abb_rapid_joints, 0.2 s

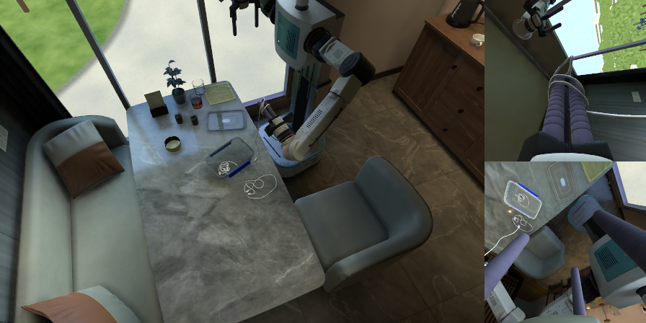R joints 146 17 80 88 99 124 -152, 427 38 1438, 0 0 -100, 0 -100 0, 116. L joints 146 57 -5 85 103 -132 8, 556 402 1321, 8 -93 36, 16 -34 -92, 10. Torso joints 835. Camera 1035 1133 2218, -25 -49 -84, -86 51 -5
T_ROB_R: MoveAbsJ [145.5,16.9,80.5,87.9,99.2,124.3,-152.3], vmax, fine, tool0;
T_ROB_R: g_MoveTo 116.0;
T_ROB_L: MoveAbsJ [146.3,56.6,-5.1,85.1,102.5,-132.3,8.4], vmax, fine, tool0;
T_ROB_L: g_MoveTo 10.4;
Set_torso [835.4];

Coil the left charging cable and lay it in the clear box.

T_ROB_R: MoveAbsJ [145.5,16.9,80.5,87.8,99.2,124.3,-152.4], vmax, fine, tool0;
T_ROB_L: MoveAbsJ [143.2,55.0,-1.2,78.7,102.5,-137.7,-9.9], vmax, fine, tool0;
T_ROB_L: g_MoveTo 7.0;
